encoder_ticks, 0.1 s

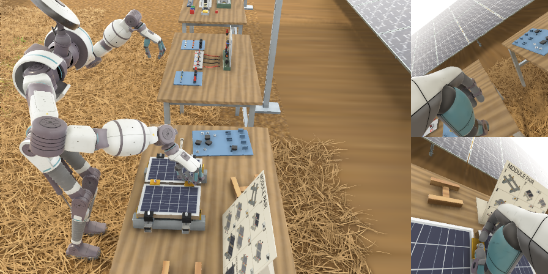R joints 115 70 -112 105 50 -60 75, 725 -462 118, -1 -1 -100, 91 -41 0, 6, tips 24 39 133, 27 77 136, 9 55 89. L joints 4 56 49 133 69 -96 14, 444 524 291, 1 0 -100, -100 0 -1, 40, tips 21 -28 153, 33 -89 155, 9 -88 155. Torso joints 503. Base. Camera 807 -1739 1232, -1 83 -56, 100 3 2
3361,2840,775,3246,2618,1370,2901,6,24,39,133,27,77,136,9,55,89,2089,2684,2606,3558,2836,950,2211,40,21,-28,153,33,-89,155,9,-88,155,503,0,0,2048

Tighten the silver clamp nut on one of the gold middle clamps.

3380,2871,754,3221,2717,1530,2636,6,24,39,133,27,77,136,9,54,92,2089,2686,2605,3557,2836,951,2212,40,21,-28,153,33,-89,155,9,-88,155,503,0,0,2048
